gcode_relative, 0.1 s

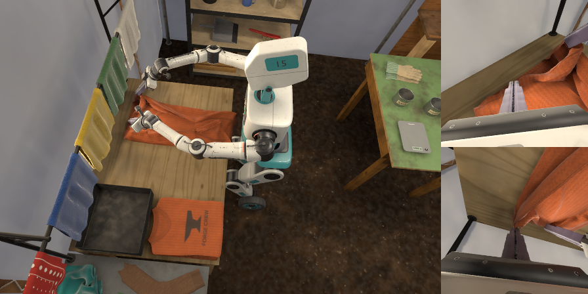R 754 -150 904, 60 15 -79, -25 97 0, 2. L 777 -1 824, 64 -37 -68, -50 -87 0, 2. Base. Camera 264 866 2304, -1 -46 -89, -99 -9 6

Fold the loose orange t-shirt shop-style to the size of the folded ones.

T1 G91 G1 X0.0 Y0.0 Z0.0 A0.0 B0.0 C0.0 S0.0
T2 G91 G1 X0.9 Y-0.1 Z-0.4 A0.0 B0.0 C0.0 S0.4
